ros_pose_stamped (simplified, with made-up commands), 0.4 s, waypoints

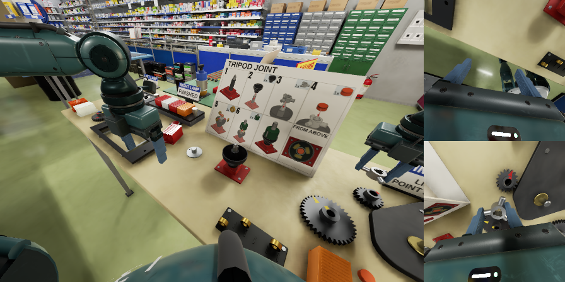R 396 -389 122, 2 0 -100, -67 -74 -1, 44. L 356 203 175, -1 1 -100, -34 -94 0, 96. Base. Camera 114 9 420, 77 8 -63, 10 -99 0
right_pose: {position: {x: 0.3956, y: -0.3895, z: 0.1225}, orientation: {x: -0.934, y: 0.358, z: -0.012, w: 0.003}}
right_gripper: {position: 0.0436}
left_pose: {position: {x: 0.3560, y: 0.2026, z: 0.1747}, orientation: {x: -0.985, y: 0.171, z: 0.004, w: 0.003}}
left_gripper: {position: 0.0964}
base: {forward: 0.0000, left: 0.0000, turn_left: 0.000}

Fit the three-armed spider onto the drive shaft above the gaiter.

right_pose: {position: {x: 0.3611, y: -0.2480, z: 0.1599}, orientation: {x: -0.912, y: 0.411, z: -0.006, w: 0.004}}
right_gripper: {position: 0.0376}
left_pose: {position: {x: 0.3561, y: 0.2027, z: 0.1747}, orientation: {x: -0.985, y: 0.171, z: 0.004, w: 0.003}}
base: {forward: 0.0000, left: 0.0001, turn_left: 0.000}
